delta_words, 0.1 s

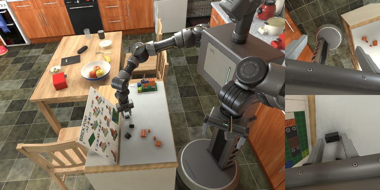R -194 1038 881, 0 100 -1, 93 0 36, 41. L 233 616 393, 0 100 0, -86 0 52, 110. Base. Camera 1078, -6 69 72, 100 8 0

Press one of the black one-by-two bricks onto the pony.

R down 8 tipaway 0 L right 0 B500500500
